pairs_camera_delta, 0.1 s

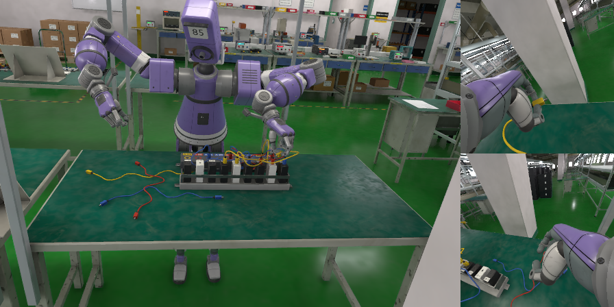R -369 -105 1221, 56 70 44, 15 44 -89, 9, tips 17 30 107, 18 64 108, 6 44 74, -10 40 66. L 178 12 1180, 5 99 12, -61 -6 79, 2, tips 18 -34 106, 19 -57 108, 7 -45 63, -10 -43 56. Base. Camera 692, 7 -91 -40

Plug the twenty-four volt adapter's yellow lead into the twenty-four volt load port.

R: position x=+0 y=+0 z=+0 grip=-1 thumb thumb_x=+1 thumb_y=+0 thumb_z=+0 index index_x=+0 index_y=+0 index_z=+0 middle middle_x=+0 middle_y=+0 middle_z=-1 ring ring_x=+0 ring_y=+0 ring_z=+0 | L: position x=-1 y=-5 z=-2 rotation rx=-0.5 ry=+2.6 rz=-0.6 grip=-1 thumb thumb_x=+1 thumb_y=-8 thumb_z=-4 index index_x=+1 index_y=+9 index_z=-6 middle middle_x=+0 middle_y=+0 middle_z=+0 ring ring_x=+0 ring_y=+0 ring_z=+0 | base forward=+0 left=+0 turn_left=+0.0
